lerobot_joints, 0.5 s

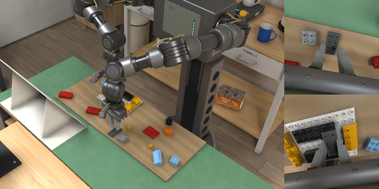R joints 100 13 -113 107 -67 4 -2, 473 -100 52, 0 0 -100, 8 -100 0, 25. L joints 101 -3 -129 61 -59 28 -21, 629 75 54, 0 0 -100, 2 -100 0, 29. Torso joints 744. Base. Camera 1321 879 1172, -55 -51 -66, -70 71 3
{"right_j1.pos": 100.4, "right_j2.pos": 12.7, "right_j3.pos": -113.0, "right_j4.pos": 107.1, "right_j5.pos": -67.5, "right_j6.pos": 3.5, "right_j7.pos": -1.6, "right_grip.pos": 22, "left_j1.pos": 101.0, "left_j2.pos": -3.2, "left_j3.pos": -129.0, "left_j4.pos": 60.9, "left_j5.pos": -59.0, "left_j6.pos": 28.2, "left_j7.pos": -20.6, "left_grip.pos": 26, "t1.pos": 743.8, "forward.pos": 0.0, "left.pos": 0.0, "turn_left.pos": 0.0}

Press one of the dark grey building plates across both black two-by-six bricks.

{"right_j1.pos": 100.3, "right_j2.pos": 12.5, "right_j3.pos": -113.0, "right_j4.pos": 106.9, "right_j5.pos": -67.4, "right_j6.pos": 3.5, "right_j7.pos": -1.6, "right_grip.pos": 32, "left_j1.pos": 99.3, "left_j2.pos": -3.6, "left_j3.pos": -129.5, "left_j4.pos": 59.7, "left_j5.pos": -58.3, "left_j6.pos": 27.6, "left_j7.pos": -20.9, "left_grip.pos": 26, "t1.pos": 744.0, "forward.pos": 0.0, "left.pos": 0.0, "turn_left.pos": 0.0}
